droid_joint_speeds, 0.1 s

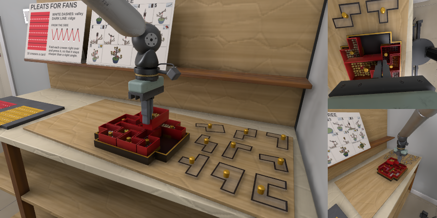R joints 14 36 -22 97 17 50 52, 506 -271 108, 0 1 -100, -100 9 0, 2. Torso joints 458. Base. Camera -8 -549 346, 86 38 -33, 41 -91 1

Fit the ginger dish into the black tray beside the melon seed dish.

[0.32, 0.09, 0.00, -0.03, 0.04, -0.05, -0.33, 1.00, 0.000, 0.000, 0.000, 0.00]
